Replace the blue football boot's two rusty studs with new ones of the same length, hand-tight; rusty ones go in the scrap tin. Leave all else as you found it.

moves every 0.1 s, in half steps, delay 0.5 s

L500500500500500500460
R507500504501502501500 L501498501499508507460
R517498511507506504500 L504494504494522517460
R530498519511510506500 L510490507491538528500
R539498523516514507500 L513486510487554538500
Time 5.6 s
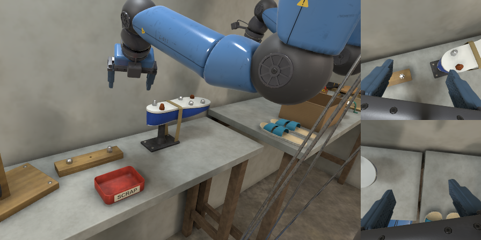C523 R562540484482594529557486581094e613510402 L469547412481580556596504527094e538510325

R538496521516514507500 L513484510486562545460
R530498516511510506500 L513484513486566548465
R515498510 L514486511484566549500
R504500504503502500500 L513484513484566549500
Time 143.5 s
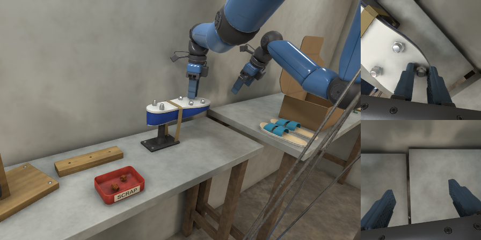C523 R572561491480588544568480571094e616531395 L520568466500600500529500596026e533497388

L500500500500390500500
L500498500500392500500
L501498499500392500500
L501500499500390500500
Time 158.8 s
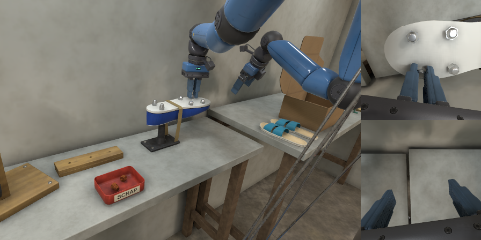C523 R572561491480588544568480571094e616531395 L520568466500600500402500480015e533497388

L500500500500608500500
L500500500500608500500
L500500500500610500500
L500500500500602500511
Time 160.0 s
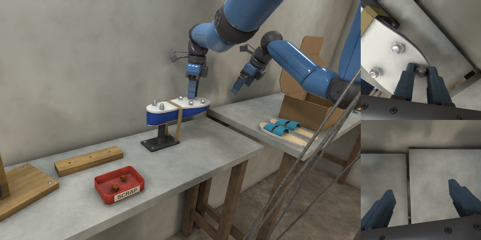C523 R572561491480588544568480571094e616531395 L520568466500600500529500596026e533497389

L501500499500406500500
L500500500500392500500
L500498500500392500500
L500498500500392500500
L500500500500390500500
L500500500500390500500
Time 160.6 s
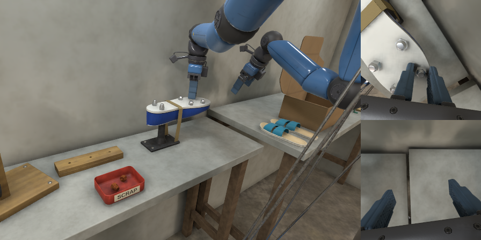C523 R572561491480588544568480571094e616531395 L520569466500600500504500600026e533497389

L500500500500392500500
L501500499500392500500
L501498499500390500500
L500498500500390500500
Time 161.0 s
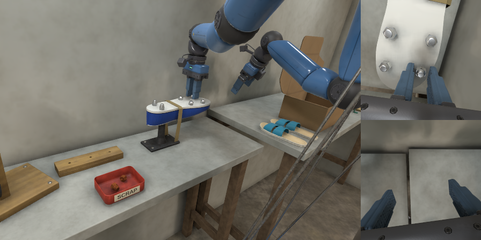C523 R572561491480588544568480571094e616531395 L520568466500600500429500570026e533497388

L500500500500392500500
L500500500500392500500
L500500500500392500500
L500500500500390500500
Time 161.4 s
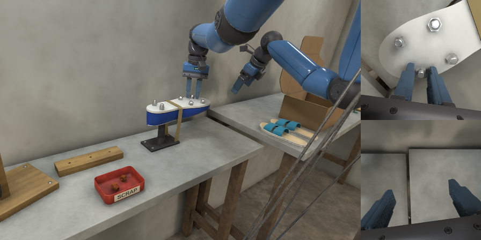C523 R572561491480588544568480571094e616531395 L520569466500600500400500494026e533497388

L500498500500390500500
L500498500500390500500
L499500499500392500500
L499500499500392500500
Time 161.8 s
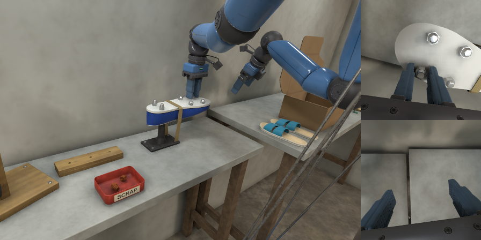C523 R572561491480588544568480571094e616531395 L520569466500600500437500422026e533497388

L501500499500398500500
L501500499501438501500
L500500500501478501500
hold
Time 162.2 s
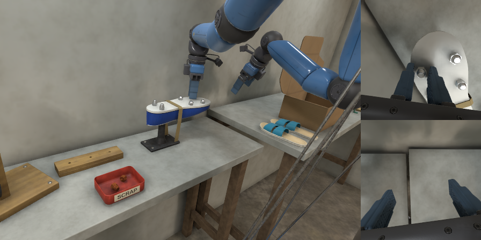C523 R572561491480588544568480571094e616531395 L520568466500600500516500401026e533497389

L500498500500500500474
hold
hold
hold
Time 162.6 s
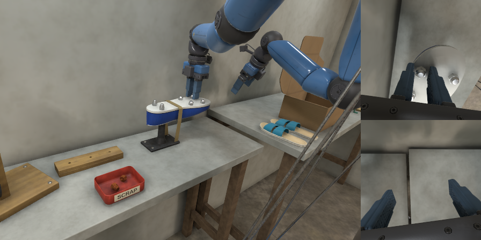C523 R572561491480588544568480571094e616531395 L520569466499600500569500427026e533497388

hold
hold
L500500500500508500500
L500500500500544500500
L500500500500582500500
